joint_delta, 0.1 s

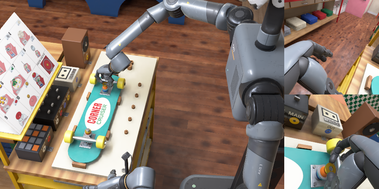R joints 75 52 -103 68 -123 51 -84, 652 -291 97, 0 0 -100, 77 -64 0, 10, tips 17 27 108, 25 62 109, 6 45 63, -13 42 57. L joints -3 36 4 97 -136 45 -124, 589 289 166, 38 -61 -69, -76 -63 14, 96, tips 17 13 122, 29 -106 123, 6 -107 125, -18 -107 121. Torso joints 779. Camera 410 936 1313, 3 -69 -72, -100 -6 1

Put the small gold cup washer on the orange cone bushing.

R498498500497499498501490t502506497i499492496m500500500r500499501
